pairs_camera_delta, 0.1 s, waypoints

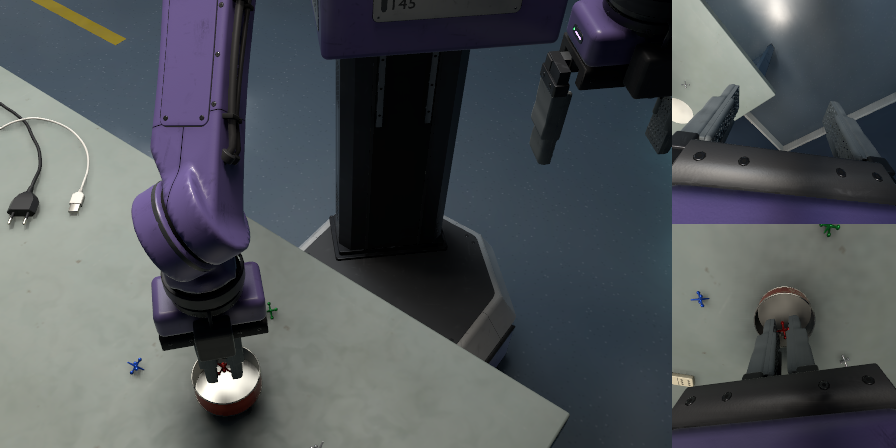R -112 138 732, 0 67 74, 98 -15 14, 13. L 226 -73 630, 0 67 74, 99 -9 8, 94. Camera 684, 0 -67 -74

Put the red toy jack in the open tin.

R: position x=+1 y=+17 z=+20 grip=-13 | L: position x=+0 y=+0 z=+0
